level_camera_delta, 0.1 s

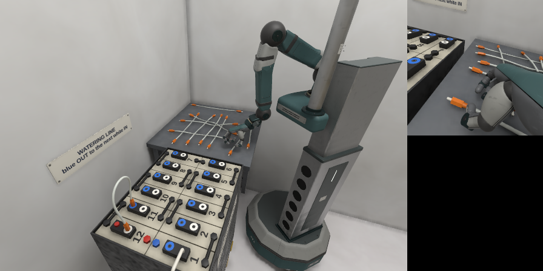R 146 608 837, -23 87 -44, -89 0 46, 15, tips 18 26 106, 17 68 108, 6 43 74. Base. Camera 1479, 0 54 84, 100 1 0

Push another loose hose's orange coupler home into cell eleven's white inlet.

R490512479500495500500i500500500m500500499 B500500500
